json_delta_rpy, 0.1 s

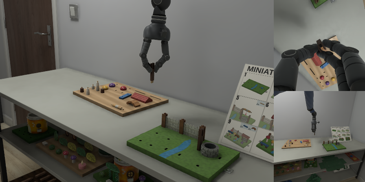R 479 -902 211, -11 4 -99, -65 75 10, 0, tips 0 -12 176, 15 16 179, -15 3 175. Base. Camera -589 -1388 475, 85 44 -30, 47 -88 2

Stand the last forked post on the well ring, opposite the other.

{"arm": {"position": {"x": -12.9, "y": -19.4, "z": 0.6}, "rotation": {"roll": 0.1, "pitch": 0.1, "yaw": 0.5}}}
